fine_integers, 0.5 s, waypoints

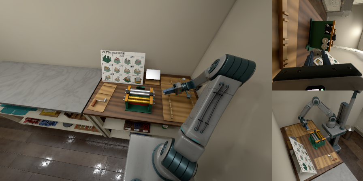R 494 -1 102, -15 90 -40, -22 36 90, 27. Base. Camera 1 161 657, 65 9 -75, 14 -99 0
49357,-77,10195,4202,-25926,-17180,2702,0,0,0

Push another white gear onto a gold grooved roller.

42588,4182,10075,1025,-23121,-21155,26,1,0,4
